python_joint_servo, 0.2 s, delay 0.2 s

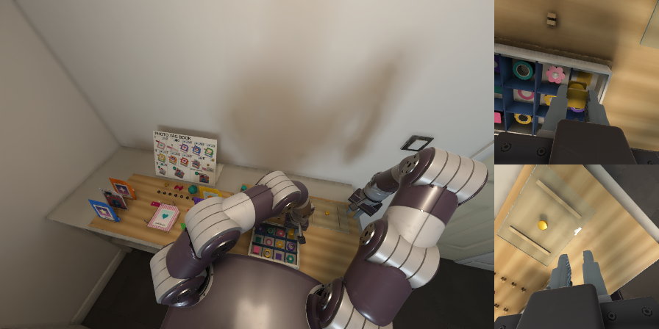R joints 25 49 -8 108 0 31 15, 443 -368 1025, 1 0 -100, -64 -77 0, 20. L joints -47 42 40 70 0 28 48, 355 -125 921, 1 0 -100, 1 -100 0, 26. Torso joints 837. Base. Camera 20 14 1712, 65 14 -74, 21 -98 0
right.servo_j([0.434, 0.849, -0.139, 1.886, 0.002, 0.538, 0.256])
right.gripper.move(0.020)
left.servo_j([-0.818, 0.731, 0.695, 1.224, -0.008, 0.486, 0.832])
left.gripper.move(0.026)
torso.move(0.837)
base.move(0.000, 0.000, 0.000)

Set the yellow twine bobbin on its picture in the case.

right.servo_j([0.434, 0.849, -0.139, 1.886, 0.003, 0.539, 0.255])
left.servo_j([-0.837, 0.764, 0.673, 1.187, 0.000, 0.507, 0.827])
left.gripper.move(0.000)
